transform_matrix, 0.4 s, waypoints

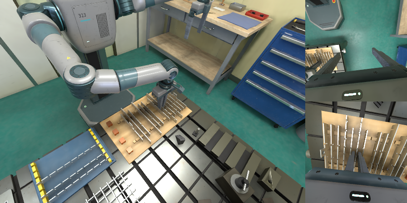R 625 61 40, 0 0 -100, -4 -100 0, 13. L 480 449 300, 0 0 -100, 0 100 0, 128. Base. Camera 907 -340 662, -42 48 -77, 69 72 8
right matrix: 0.999 -0.037 0.001 0.625 -0.037 -0.999 -0.001 0.061 0.001 0.001 -1.000 0.040; gripper: 0.013
left matrix: -1.000 -0.001 -0.003 0.480 -0.001 1.000 -0.001 0.449 0.003 -0.001 -1.000 0.300; gripper: 0.128
base: 0.000 0.000 0.000

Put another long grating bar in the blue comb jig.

right matrix: 0.999 -0.037 0.002 0.625 -0.037 -0.999 0.000 0.061 0.002 0.000 -1.000 0.038; gripper: 0.000
left matrix: -1.000 0.000 -0.003 0.480 0.000 1.000 0.003 0.449 0.003 0.003 -1.000 0.300
base: 0.000 0.000 0.001
